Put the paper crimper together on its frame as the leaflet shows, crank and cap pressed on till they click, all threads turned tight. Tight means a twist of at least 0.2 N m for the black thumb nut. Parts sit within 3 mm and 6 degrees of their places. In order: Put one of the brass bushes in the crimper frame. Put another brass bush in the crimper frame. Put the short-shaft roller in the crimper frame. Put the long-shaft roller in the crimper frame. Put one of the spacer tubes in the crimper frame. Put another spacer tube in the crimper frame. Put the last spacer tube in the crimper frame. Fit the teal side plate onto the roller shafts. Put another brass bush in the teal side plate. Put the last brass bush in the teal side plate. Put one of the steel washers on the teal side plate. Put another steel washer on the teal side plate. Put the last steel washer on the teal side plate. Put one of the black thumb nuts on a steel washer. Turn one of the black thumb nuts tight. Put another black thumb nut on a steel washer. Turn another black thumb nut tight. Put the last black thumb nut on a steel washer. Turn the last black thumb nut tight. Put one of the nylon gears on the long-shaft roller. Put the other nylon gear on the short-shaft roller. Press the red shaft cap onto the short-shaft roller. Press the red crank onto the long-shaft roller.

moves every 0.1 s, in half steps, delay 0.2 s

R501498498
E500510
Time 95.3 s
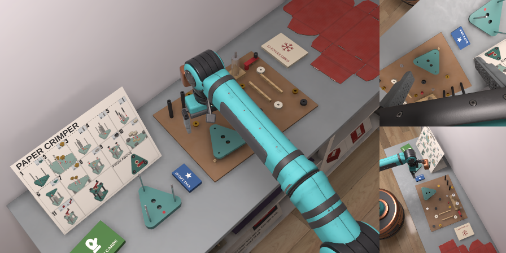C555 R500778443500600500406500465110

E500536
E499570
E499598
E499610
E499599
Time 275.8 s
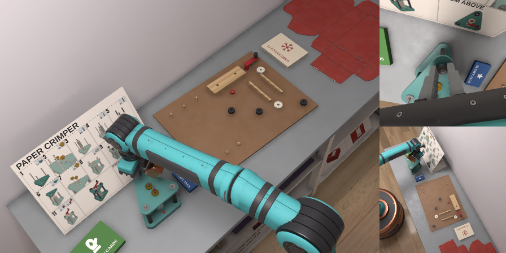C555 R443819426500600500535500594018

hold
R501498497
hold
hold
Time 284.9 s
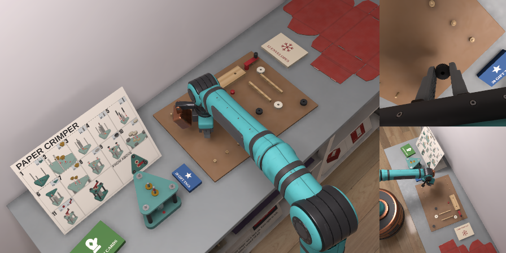C555 R495830468500600500513500401024

R441450403498392501500
R442450407499392502500
R440450405499392502500
R440448405499392501500
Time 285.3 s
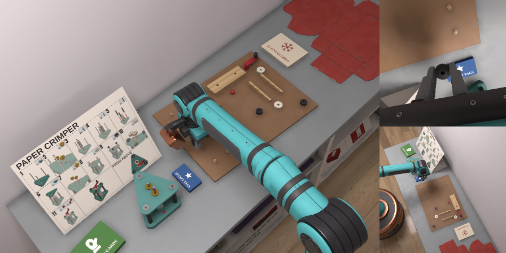C555 R485823453500600500567500426024

R438448403498392501500
R438446400498392501500
R436446397498392501500
R433444393498392500500
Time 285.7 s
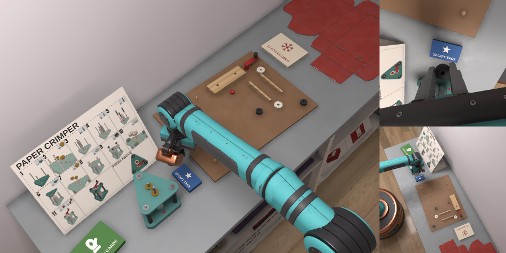C555 R474814436500600500599500483024

R429442388498394500500
R425442379500394502500
R421448371500398502500
R420468371499410502500
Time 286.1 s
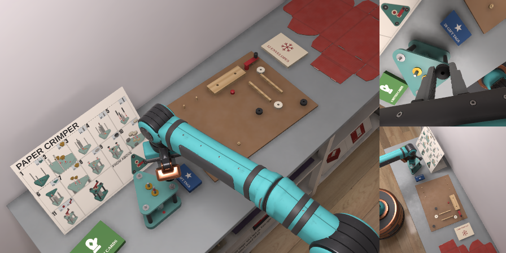C555 R463805418500600500591500541024

R426490381497428501500
R444520410497454500500
R465540443
R483536472
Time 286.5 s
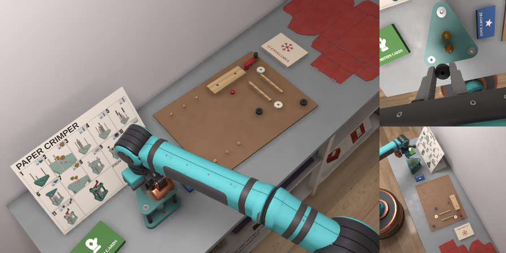C555 R452803402501600500570500571024

R495522489
hold
hold
hold
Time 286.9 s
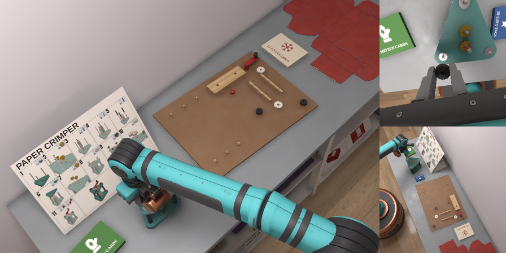C555 R450808398500600499568501573024

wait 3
R504498499
hold
hold
R503498500501498501507
R503504500
R503508500
R503512500500500500500
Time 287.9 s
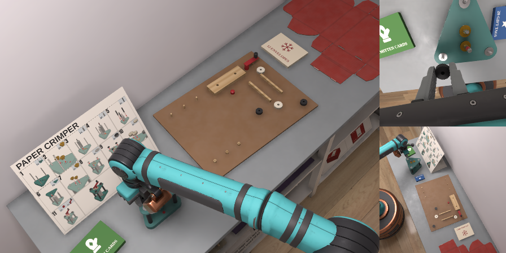C555 R450809398500600499567501574024

R503512500
R503512500
R503512500
R501514499
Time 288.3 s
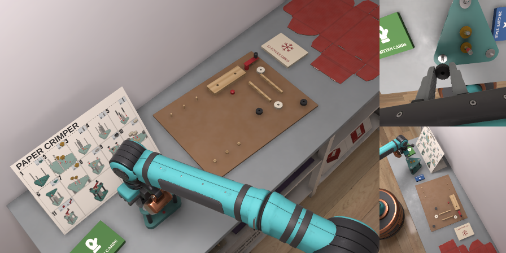C555 R450811398500600499568500574024

R501514499
R501514499
R503512500
R504512499
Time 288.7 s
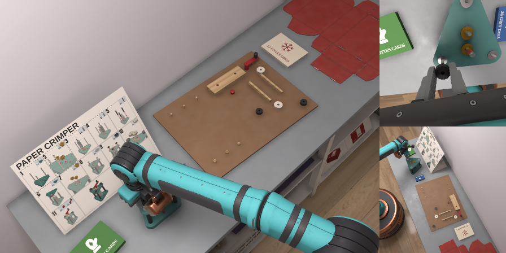C555 R450814398500600499568500574024

R504512499
R503512497
R501512499
R501514499
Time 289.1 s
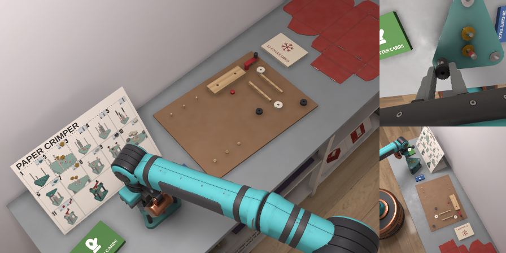C555 R450816398500600499568500574024

R501514499
R501514499
R501512499
R503512500
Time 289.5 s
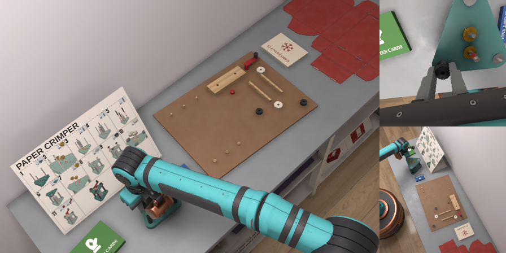C555 R450819398500600499568501574024

R504510499500500500507
hold
hold
hold
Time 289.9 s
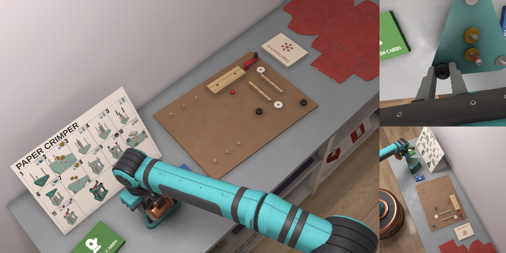C555 R450821398500600499568501574024

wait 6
R501498499
hold
hold
hold
R504496499500544500500
R504496499500586500500
R504496499500622500500
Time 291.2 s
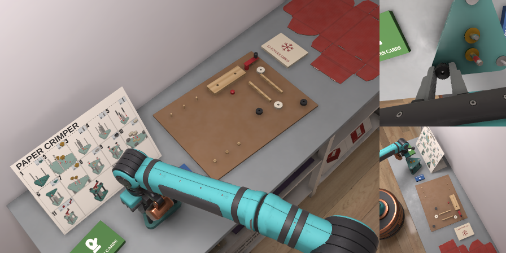C555 R450821398500600499570500571024

R503496500500636500500
R504496500500640500500
R504496499501642498500
R504496498500640498500
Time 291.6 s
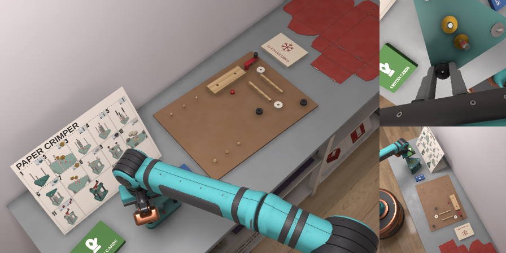C555 R450821398500600499600500510024

R504496500500640498500
R504496499500640500500
R504496500500642500500
R504496499500642500500
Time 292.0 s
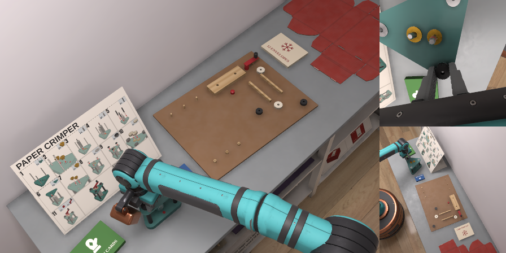C555 R450821398500600499578500438024

R504496498500642500500
R504496500501640498500
R504496499501640498500
R504496498500640498500
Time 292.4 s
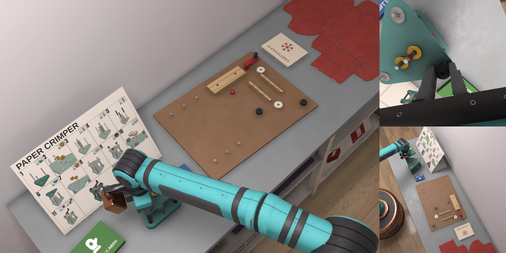C555 R450821398500600500512500401024

R504496500500642498500
R504496499499642498500
R504496498499642498500
R504496499500640500500
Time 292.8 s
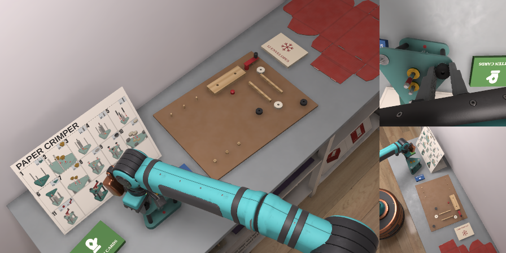C555 R450821399500600499439499421024

R504496498501640498500
R505496499501640498500
R504496499501640498500
R504496499500640498500
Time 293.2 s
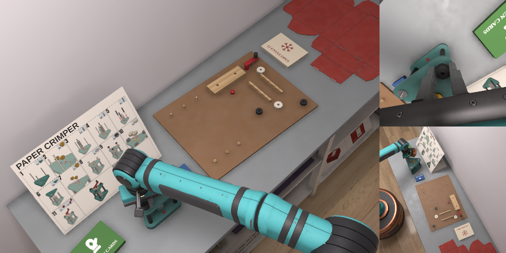C555 R450821399500600499401500486024

R504496498500640498500
R504496499500640498500
R504496498499640498500
R504496499499640498500
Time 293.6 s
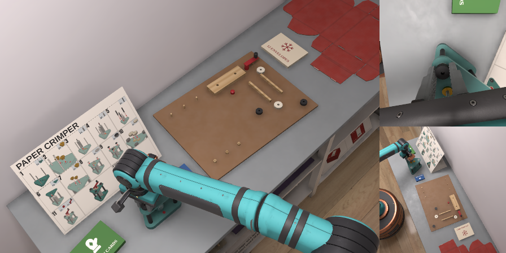C555 R450821399499600500420500560024

R504496498499640499500
R504496498498640499500
R504496500499634497500
R504496499498598498500
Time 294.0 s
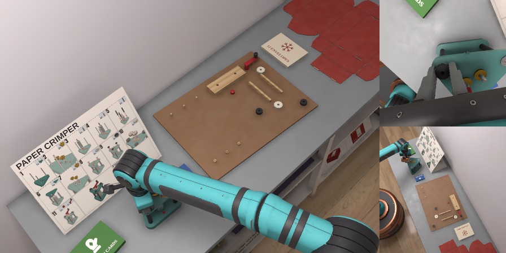C555 R450821398499600500484500599024

R504496498498556498500
hold
R504496499
hold
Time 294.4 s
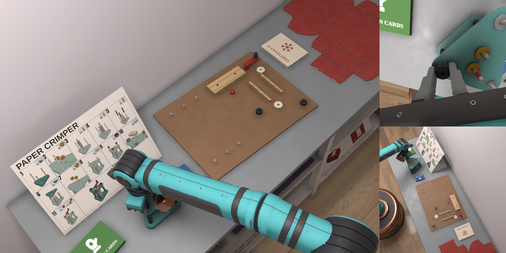C555 R450821398500600500527500596024

hold
R502498499500500500500
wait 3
R504496499500454500510
R504496499500410500500
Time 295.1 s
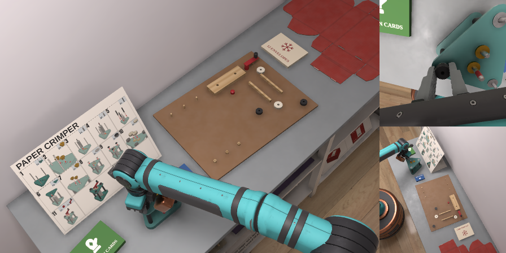C555 R450821398500600500528500596024

R504496499500372500500
R502498498500356502500
R502498498500350502500
R502498499499348502500
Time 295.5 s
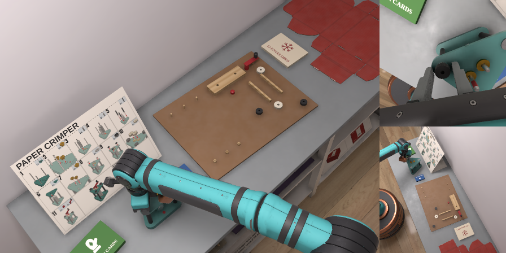C555 R450821399500600500472501596034

R503496499500348500500
R503498500500350500500
R502498499501350502500
R502498499499348503500
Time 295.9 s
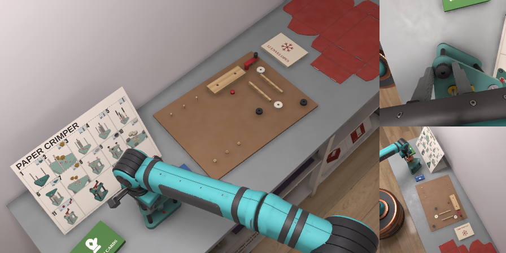C555 R450821399501600499410501543034

R504496499500348502500
R504496498500348502500
R502496498500348502500
R503498499499348502500
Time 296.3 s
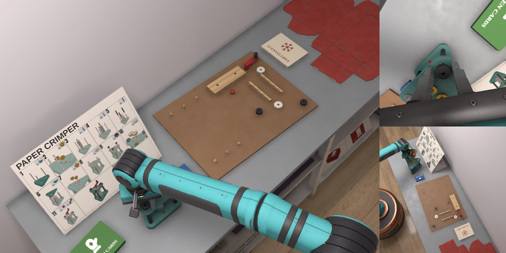C555 R450821399500600499408500462034

R503498499499348502500
R503498500500350500500
R502496499501350502500
R502496499501350502500
